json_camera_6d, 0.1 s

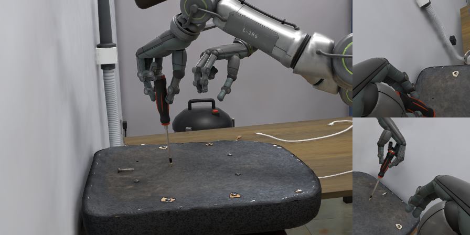R 96 -71 1563, -29 95 -15, -80 -32 -51, 44, tips 18 24 148, 28 86 149, 8 86 149, -12 48 79, -26 47 71. L -29 -51 1322, -6 96 26, 72 22 -66, 19, tips 19 -37 147, 28 -73 149, 7 -76 149, -12 -47 75, -25 -47 68. Camera 672, -4 -97 -23
{"right": {"position": [0.096, -0.071, 1.563], "rotation": [0.533, 0.028, -0.846, -0.796, -0.323, -0.512], "gripper": 0.044, "thumb": [0.018, 0.024, 0.148], "index": [0.028, 0.086, 0.149], "middle": [0.008, 0.086, 0.149], "ring": [-0.012, 0.048, 0.079], "little": [-0.026, 0.047, 0.071]}, "left": {"position": [-0.029, -0.051, 1.322], "rotation": [0.690, -0.147, 0.709, 0.721, 0.219, -0.657], "gripper": 0.019, "thumb": [0.019, -0.037, 0.147], "index": [0.028, -0.073, 0.149], "middle": [0.007, -0.076, 0.149], "ring": [-0.012, -0.047, 0.075], "little": [-0.025, -0.047, 0.068]}}

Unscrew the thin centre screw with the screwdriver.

{"right": {"position": [0.097, -0.071, 1.563], "rotation": [0.533, 0.028, -0.846, -0.796, -0.323, -0.512], "gripper": 0.044, "thumb": [0.018, 0.024, 0.148], "index": [0.028, 0.086, 0.149], "middle": [0.008, 0.087, 0.148], "ring": [-0.012, 0.048, 0.078], "little": [-0.025, 0.047, 0.071]}, "left": {"position": [-0.029, -0.049, 1.322], "rotation": [0.658, -0.153, 0.737, 0.751, 0.209, -0.627], "gripper": 0.005, "thumb": [0.019, -0.054, 0.142], "index": [0.026, -0.064, 0.147], "middle": [0.007, -0.066, 0.146], "ring": [-0.012, -0.047, 0.072], "little": [-0.024, -0.048, 0.066]}}
